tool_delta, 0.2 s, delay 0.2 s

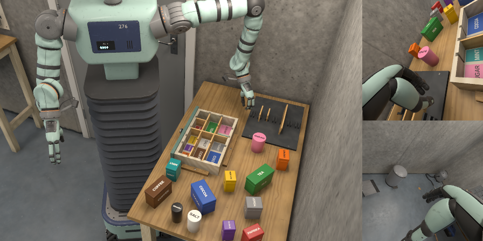R -408 871 794, 0 100 0, 8 0 -100, 81, tips 13 -10 103, 18 89 104, 3 90 105. L 310 1037 1231, 0 100 0, -50 0 86, 13, tips 13 -26 104, 18 -52 105, 3 -52 106. Base. Camera 1136, 0 68 74, 100 -1 0

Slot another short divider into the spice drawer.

R500500500 L413467507500500437501i500500500m500500500 B500500500
